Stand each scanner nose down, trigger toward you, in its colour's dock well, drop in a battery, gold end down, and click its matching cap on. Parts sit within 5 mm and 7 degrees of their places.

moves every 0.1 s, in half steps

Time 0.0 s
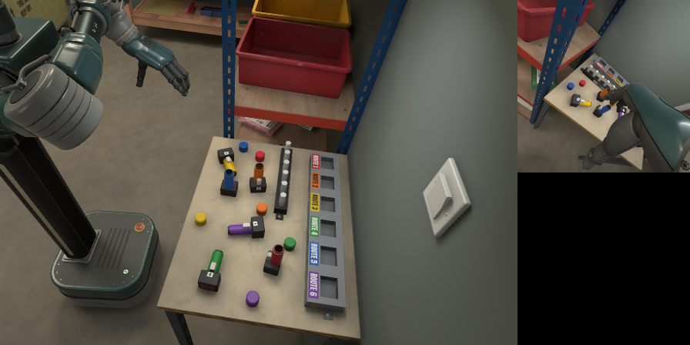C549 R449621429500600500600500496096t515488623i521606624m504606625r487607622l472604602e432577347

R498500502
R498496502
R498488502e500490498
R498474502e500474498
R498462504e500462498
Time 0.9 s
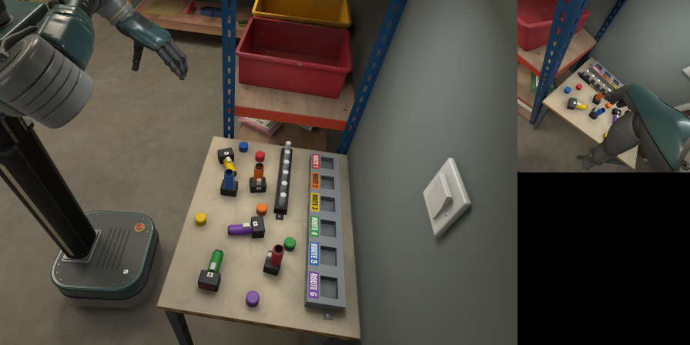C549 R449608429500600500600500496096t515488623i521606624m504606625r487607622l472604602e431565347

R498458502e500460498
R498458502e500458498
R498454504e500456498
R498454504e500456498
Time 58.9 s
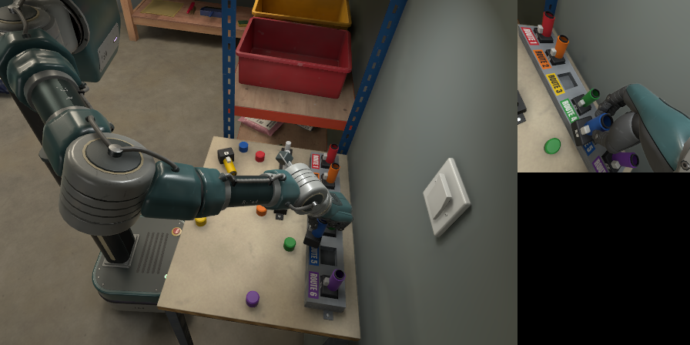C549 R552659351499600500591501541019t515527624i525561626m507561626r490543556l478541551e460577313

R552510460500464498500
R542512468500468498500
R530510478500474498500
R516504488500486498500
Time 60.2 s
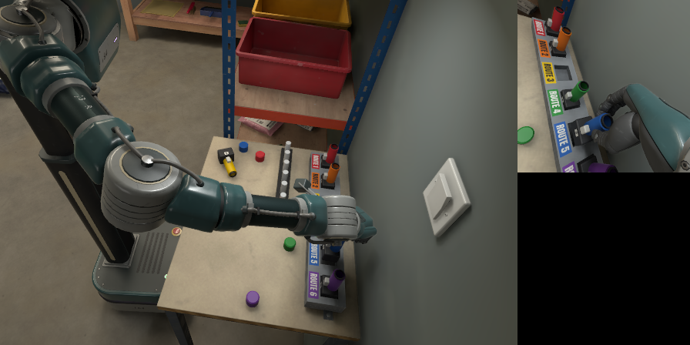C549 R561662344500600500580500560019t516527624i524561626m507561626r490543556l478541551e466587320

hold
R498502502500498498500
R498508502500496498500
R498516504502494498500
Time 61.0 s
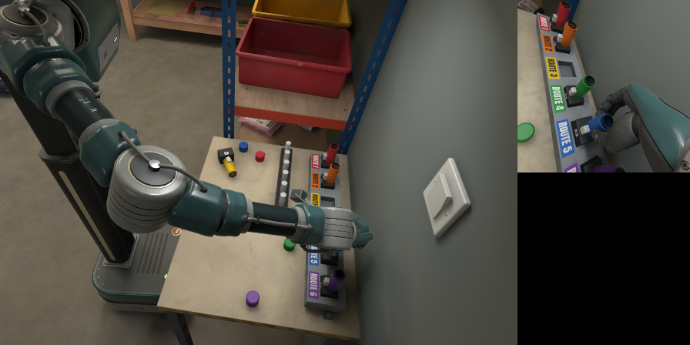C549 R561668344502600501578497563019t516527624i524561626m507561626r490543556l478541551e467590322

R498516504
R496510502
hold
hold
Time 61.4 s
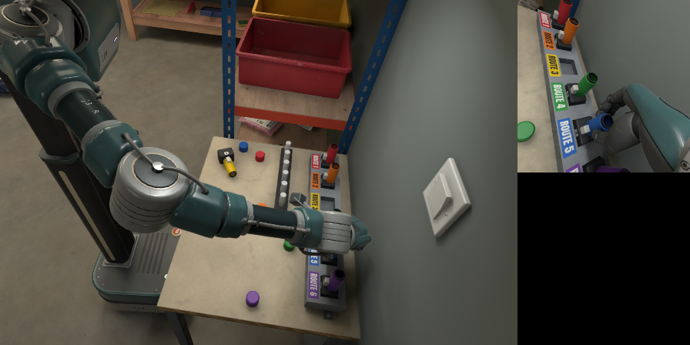C549 R561670344502600501578497563019t516527624i524561626m507561626r490543556l478541551e467592323

hold
R498498502t501515496i499492497m499493497
R498500502t501500500i500499500m500499500
Rt500499500i500501500m500501500
R496500504t500499500i500502500m500502500
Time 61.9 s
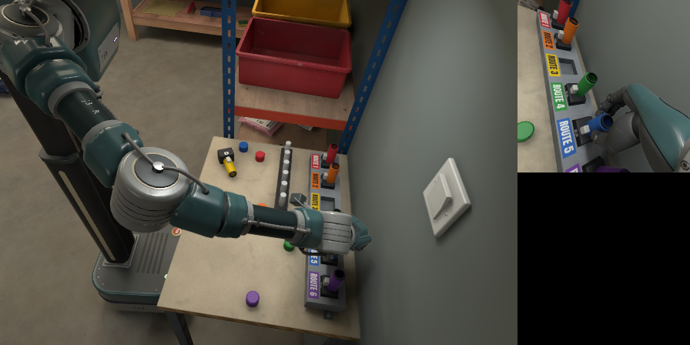C549 R562670344502600501578497563022t516525624i524562626m506562626r490543556l478541551e467592323

Rt500499500i499502500m500502500
Rt500498500i499503500m500503500
R496496502t499492499i500510499m500511499r500498504l500499503
R496490504t499488500i500514499m500516499r500499504
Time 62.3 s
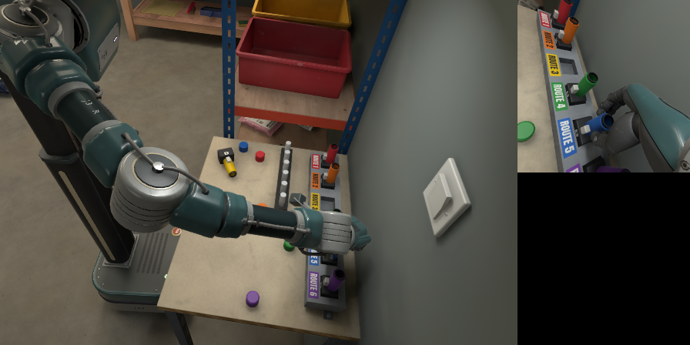C549 R561671344502600501578497563029t516522624i523567626m506567626r490543556l478541551e467592323

R496476504t499492500m500512499r500498507l501498506
R494464508t500497500i500506500m500506500r500500504l501499503
R480454520502504502500m500501500r500500504
R464452538506506504500r500500502l500500502
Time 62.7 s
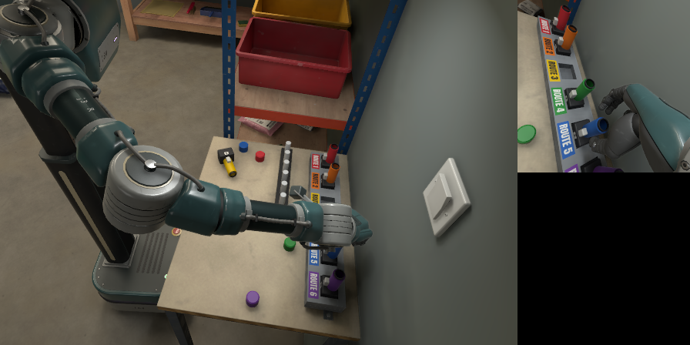C549 R560665346502600502578497562048t515515624i524578625m506579625r490541563l479539556e465588320

R448458560508506504500r500500502
R433470576508508506500e472462470
R425484585510510508500r500499501l500500502e476464476
R421492589510510508500r500499501e480472482
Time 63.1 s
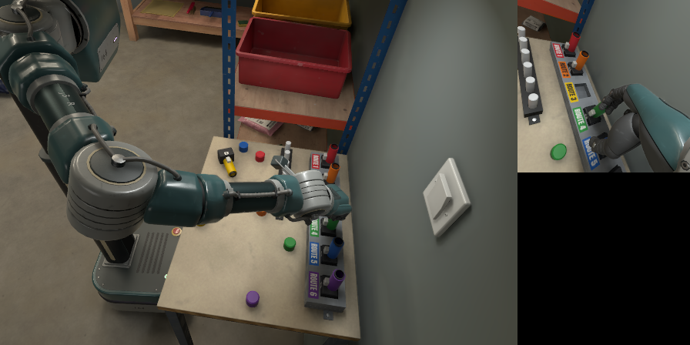C549 R548658360498600508582497557048t515515624i524578625m506579625r490541565l478539558e459580313

R421500591510510508500e486478488
R421506589512510506500r500500501e494480494
R421512589512510506500e498492498
R419516589512512508500e502506502
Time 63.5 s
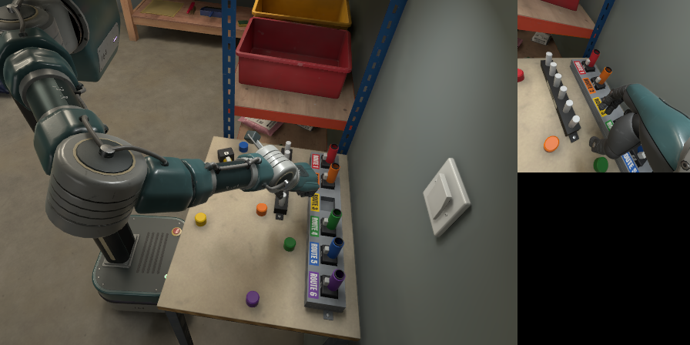C549 R532659378495599516586496551048t515515624i524578625m506579625r490540566l478539559e457576312

R419520589510512508500e500524502
R421522589510510508500e496546502
R423524589512510508500e494560504
R423530587512510508500e496566510
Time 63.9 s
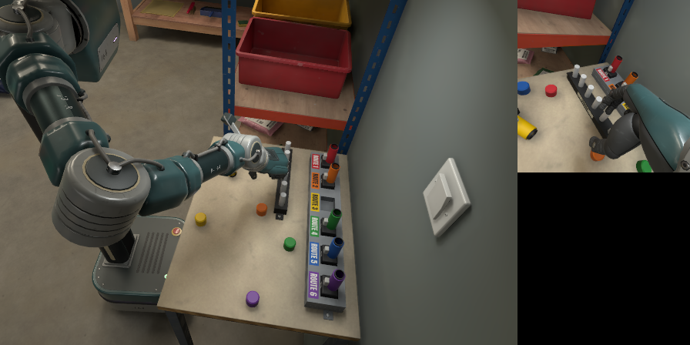C549 R516664397491597523589498545048t515515624i524578625m506579625r490541566l478539559e457584312

R425534585512512506500e498570516
R425538585510512506500
R427544582510510506500
R433548576510508506500
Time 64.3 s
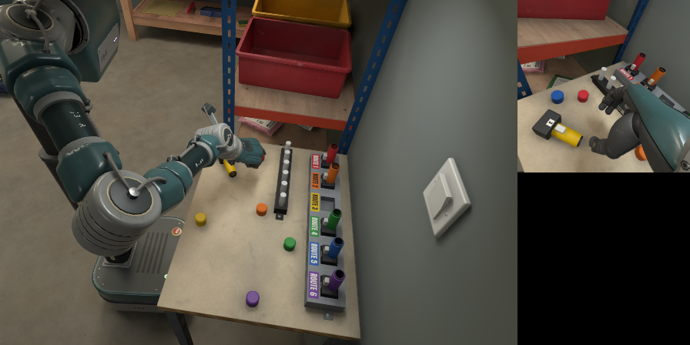C549 R501672414489594531593499537048t515515624i524578625m506579625r490541566l478539559e457600317

R446550562510508506500
R458542548508508504500
R476526526
hold
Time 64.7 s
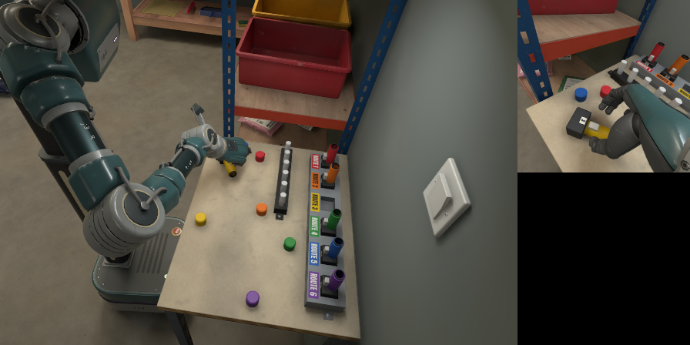C549 R493680424487592537594500533048t515515624i524578625m506579625r490541566l478539559e455612322

hold
hold
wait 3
R500500500
hold
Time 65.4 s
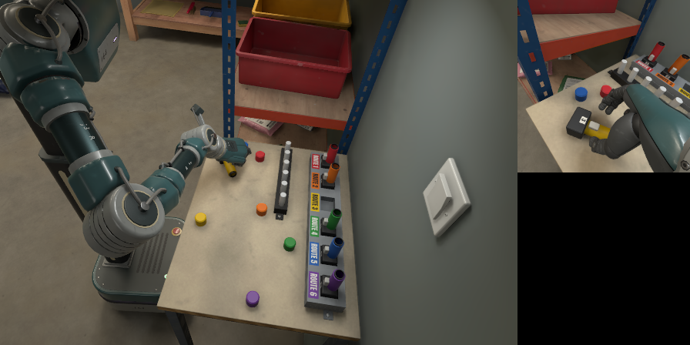C549 R493680424487592537594500533048t515515624i524578625m506579625r490541566l478539559e454612322

hold
hold
R498508504t500505500i500495500m500495500
R498520504
R498532504m500495500
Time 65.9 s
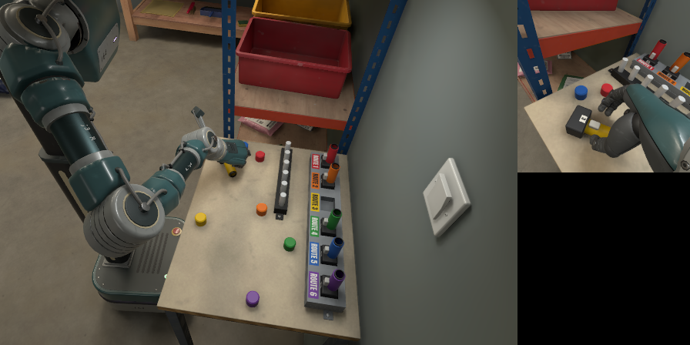C549 R493683424487592537594500533040t516519624i524574625m506574625r490541566l478539559e454613323

R498540502t499504500i500496500m500495500
R496540500i500496500m500495500e498512508
R496532502t500503500i500496500m500495500e500508506
R498518502t500503500i500496500m500495500e498506504
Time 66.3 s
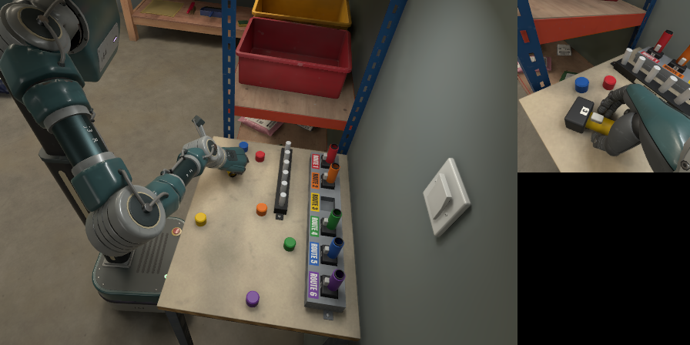C549 R493691424487592537594500533032t515522624i524570625m506569625r490541566l478539559e454616324

R498508502t500503500i500496500m500495500
Rt500503500i500496500m500495500
Rt500503500i500496500m500495500
Rt500504500i500496500m500495500
R498500502t500499500i500501500m500499500
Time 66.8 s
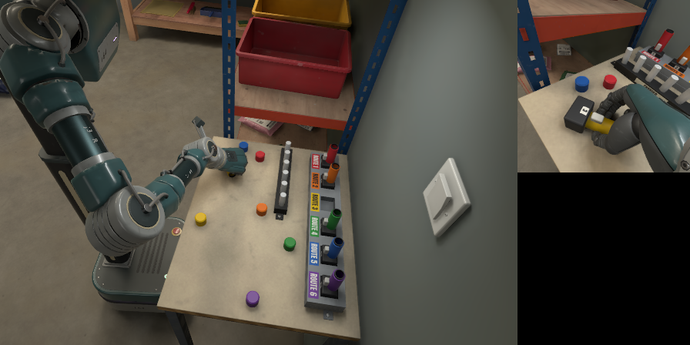C549 R493691424488592537594499533025t515524624i524565625m507564625r490541566l478539559e453617325

R498492502t501509498i499497499m500497498r500500499l501500499
R498480502500498500500t502518495i499493497m499493496r500500497l501500497
R504460498498496498500t502521494i499490497m499491496
R512448494494494494500t501515496i499493498m499493498r500500497
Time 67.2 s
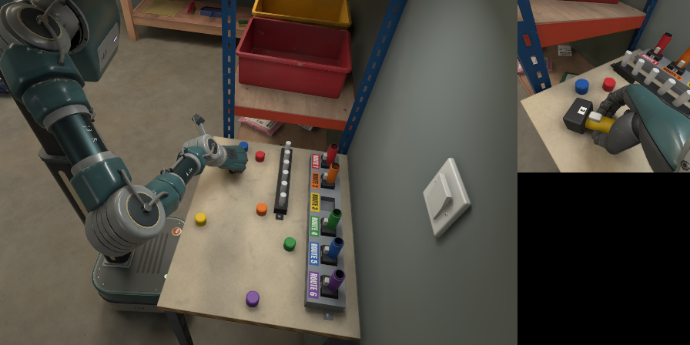C549 R493687424487592536594499534022t515527624i524565625m506563624r490540564l479539557e454615324

R522444492490490488500t501516496i499492498m500492498r500500497l501500498
R528448488488488484500t501519495i499490498m500491497l501501498
R528460486488488484500t501521494i499489497m500490496r500500497l500501498
R522474490492490488500t501522493m499489495r500500497l500500498
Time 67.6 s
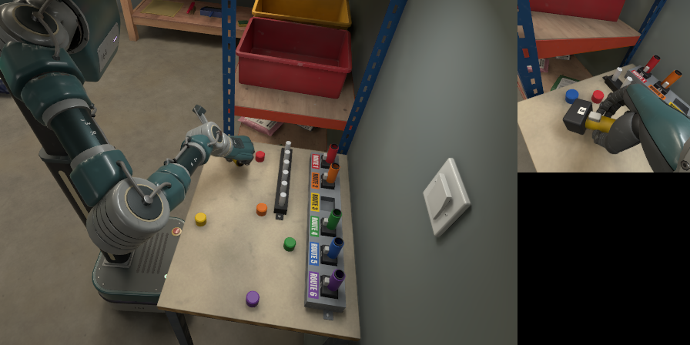C549 R499677421494596528591493541021t515527624i524564625m506563625r490540561l479540555e457607321

R512486496494494494500i498489496l500500498
R504494500498498498500t502522493r500501497l500501498
hold
hold
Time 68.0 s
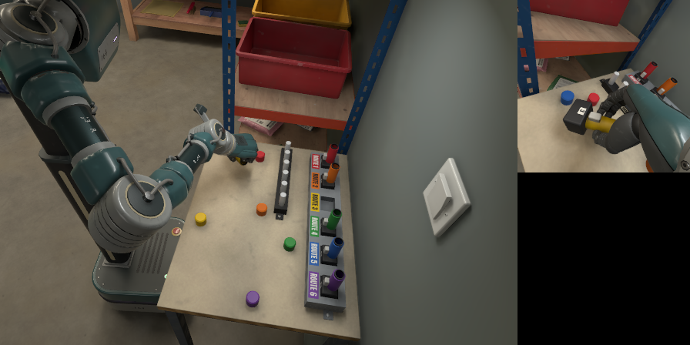C549 R501675420496596526589492544021t515527624i523564625m506563624r490541557l479541552e458606321

R506492496498496496500r499501499l500501499
R518486492494492492500
R532474484490488486500e514464494
R544466480486482480500r500501499e518454492
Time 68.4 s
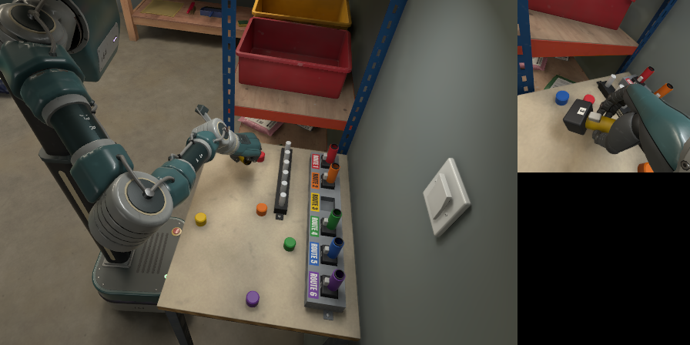C549 R504673418500597522587489549021t515527624i523564625m506563624r490542556l478542551e460602321

R554458474484478476500e516448490
R558458472482476476500e516446492
R560458470482476476500e514444492
R560460470482476474500e514446496
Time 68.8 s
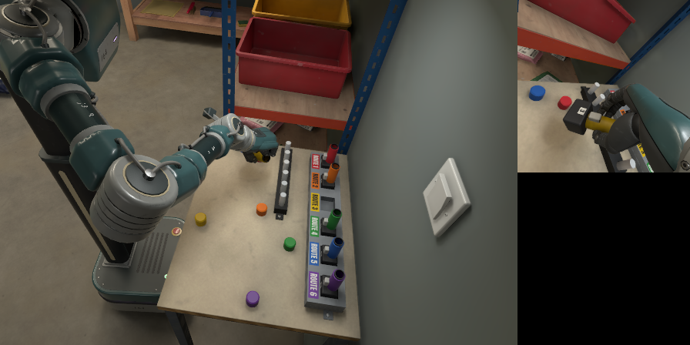C549 R517665411514598511575482564021t515527624i523564625m506563624r490543556l478542551e463591319

R560464468480476474500
R562466468480478474500
R560470470480478474500m500490497r500501500
R560474470480478474500
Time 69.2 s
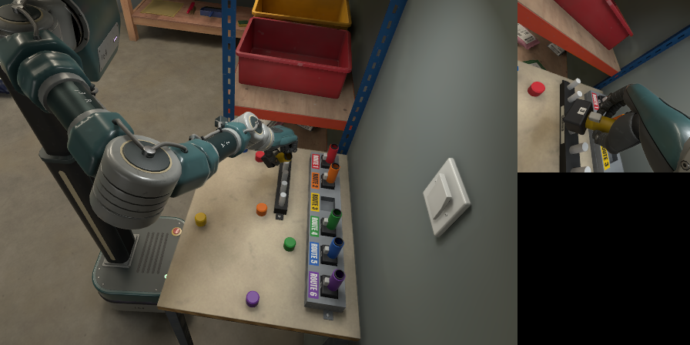C549 R531658404531595501559479578021t515527624i523564625m506563625r490543556l478542551e466582319

R560478468480478474500
R560482468480478474500
R560490468480478474500
R562494468480478472500
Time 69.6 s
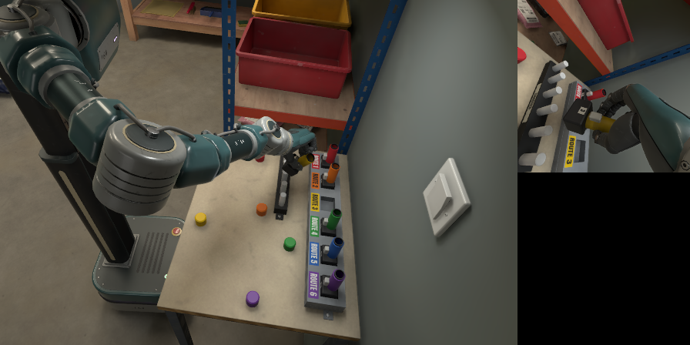C549 R544654397548587495542482589021t515527624i523564625m506563625r490543556l478542551e468576321

R560504468478480472500
R558514468478480474500
R554528470480478474500
R550538472480478474500
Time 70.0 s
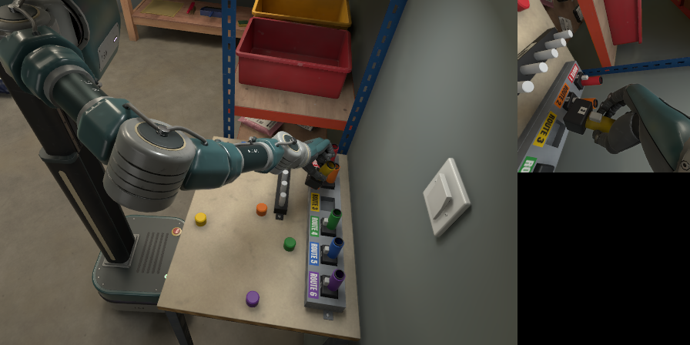C549 R558656390565575491525490596021t515527624i523564625m506563625r490543556l478542551e470579323

R540548478482480474500
R530548484484482476500
R518542488486486482500
R510528494490492488500
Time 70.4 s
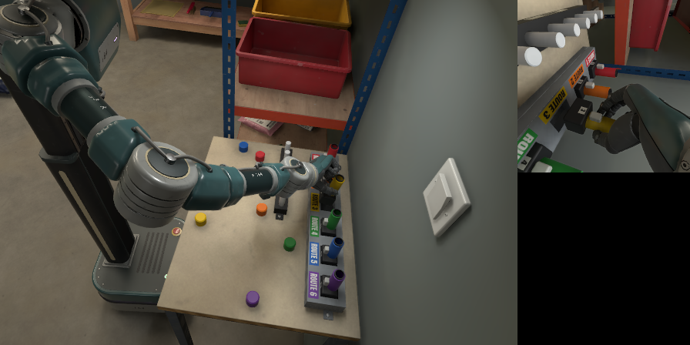C549 R566666385577563492511499599021t515527624i523564625m506563625r490543556l478542551e469592325

R504514500496496494500
R498504502
Rt501522493m500489495
hold
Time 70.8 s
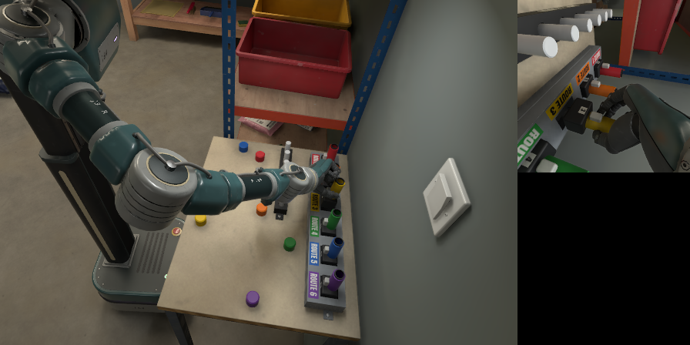C549 R566668385579561492509500600021t515527624i523564625m506563625r490543556l478542551e469595326

hold
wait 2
R498496504
hold
hold
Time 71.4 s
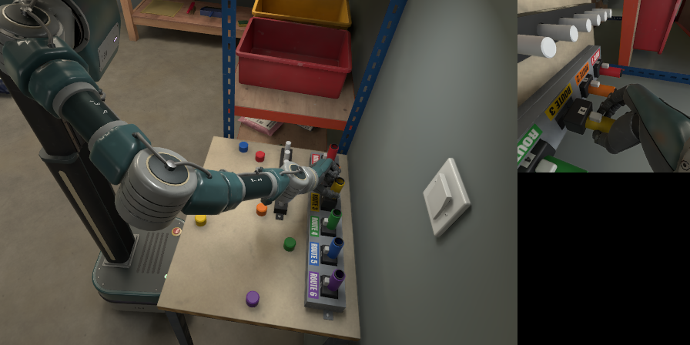C549 R566667385579561492510500600021t515527624i523564625m507563625r490543556l478542551e469595326

hold
R498502502500500496500
R498508502500500490500
R496516502500498490500
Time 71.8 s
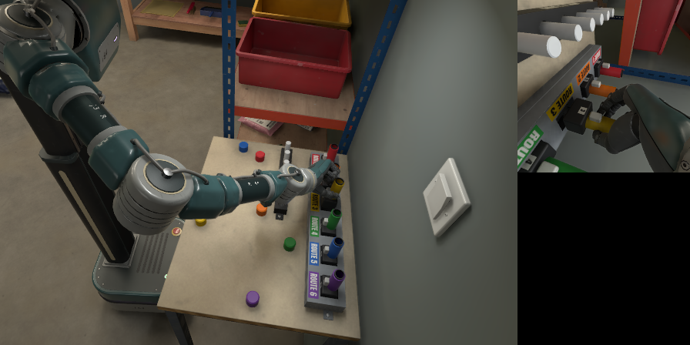C549 R566669385581558492510500600021t515527624i523564625m507563625r490543556l478542551e467598325

R496520502500498490500
R498522502
R498524502
R498518502
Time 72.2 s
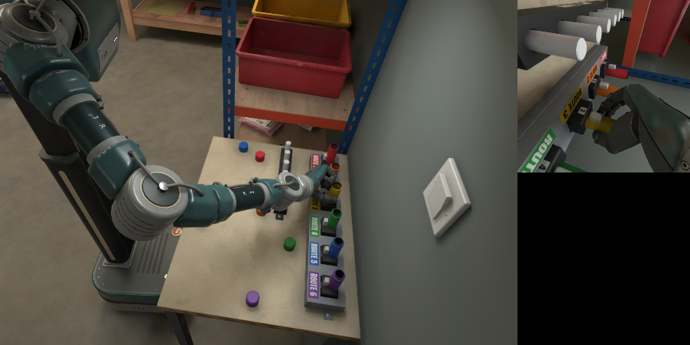C549 R566673385583555493509499600021t515527624i523564625m507563625r490543556l478542551e464606327

R498514502
R496506502
R498500502
hold
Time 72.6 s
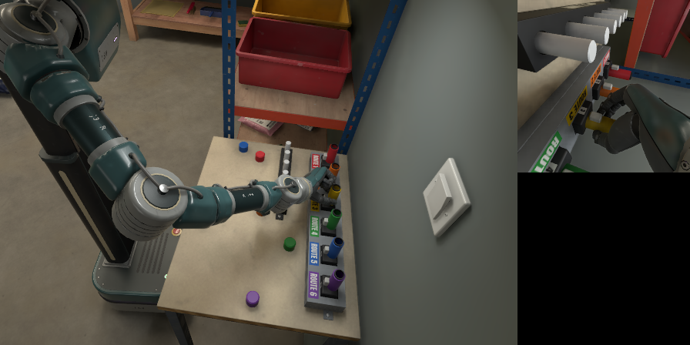C549 R566675385583555493509499600021t515527624i523564625m507563625r490543556l478542551e464608327

hold
R498500502t501517496i499492498m499492497
R498502502t500506499i500497499m500497499
Rt500499500i500501500m500501500
Rt500499500i500501500m500501500
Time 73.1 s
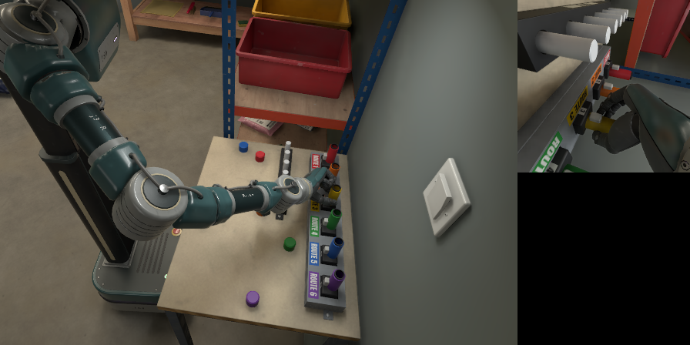C549 R566675385583555493509499600023t515526624i523565625m507564625r490543556l478542551e464608328

Rt500499500i500502500m500502500
Rt500498500i500502500m500502500
R498498502t500495500i500506500m500507500r500499501l500499501
R496494504m500507500r500500503l500500503
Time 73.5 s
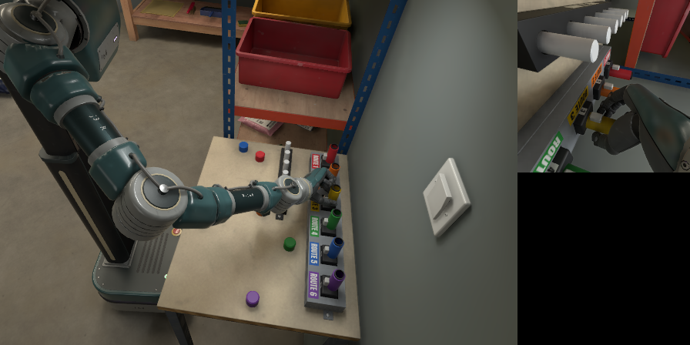C549 R566676385583555493509499600029t514523624i523568625m507567625r490543556l478542551e464608328

R486482506502502500500t500497500i500505500m500506500r500498506l501498505
R474468508506504502500r500499503l500499503
R456456516512508508500r500497504l501498505
R442452524516512514500r500499505
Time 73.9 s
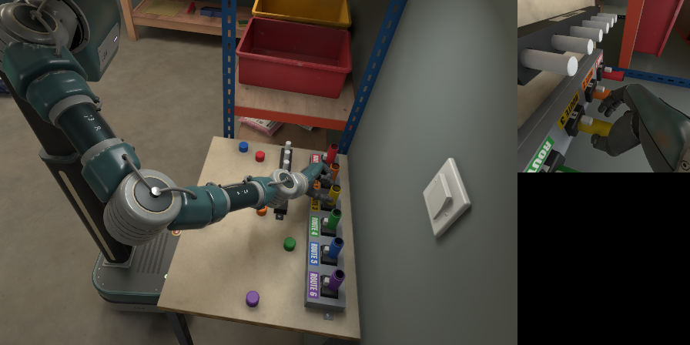C549 R562670387582557493512495599038t514520624i523573625m507573625r490541561l478540556e461605323

R438458530520516518500l501499503
R442466532522520522500r500500502
R452478534522522524500r500500501l500500501
R458484534522522526500
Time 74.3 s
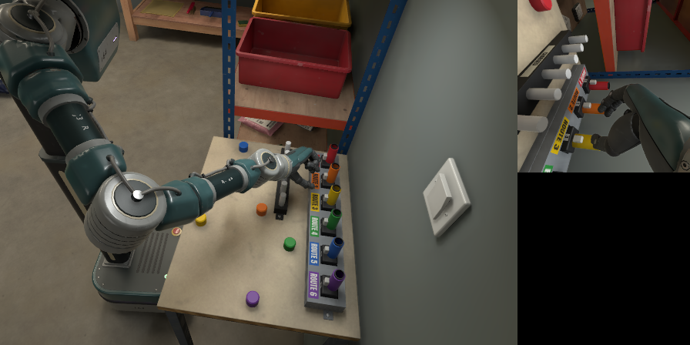C549 R550663393571570492526483595038t514520624i523573625m507573625r490540565l479539559e458601319

R464492532520522526500e506492500
R468494530520522526500
R472498530518522526500
R476500528518522526500
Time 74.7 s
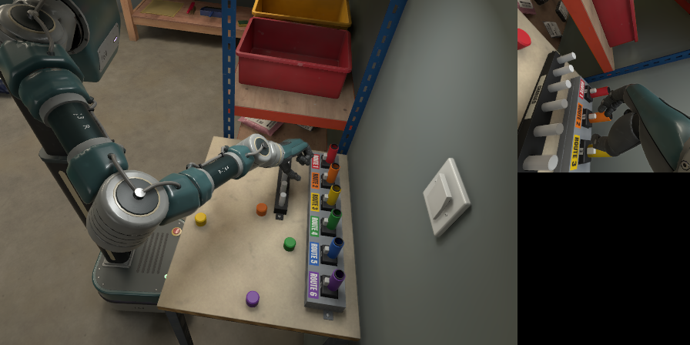C549 R543663399556583493545477586038t514520624i523573625m507573625r490540566l479539560e459601319

R480504526516524526500
R482506526514526526500
R484508522512526526500
R486508520512526526500
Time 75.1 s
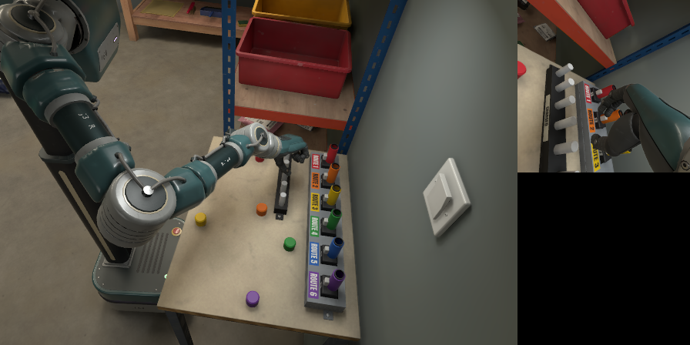C549 R539665404538592494564478574038t514520624i523573625m507573625r490540566l479539560e461603322

R488510516512526526500
R490512514512528526500
R494514512510530526500
R496516512508530526500e518506522
